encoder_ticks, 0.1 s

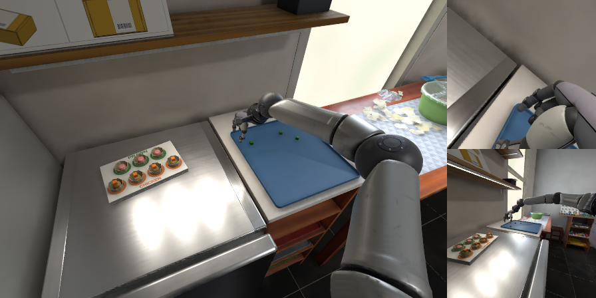R joints 106 56 62 74 -78 -40 22, 629 -294 73, 1 21 -98, 100 -6 0, 29, tips 13 11 105, 13 68 106, 6 37 62, -8 34 55. Torso joints 736. Base. Camera 126 -34 562, 65 -27 -71, -38 -92 0
3256,2689,2749,2885,1156,1594,2297,29,13,11,105,13,68,106,6,37,62,-8,34,55,736,0,0,2048

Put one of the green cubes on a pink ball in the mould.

3191,2723,2801,2781,1264,1590,2145,29,13,11,105,13,68,106,6,37,62,-8,33,55,737,0,0,2048
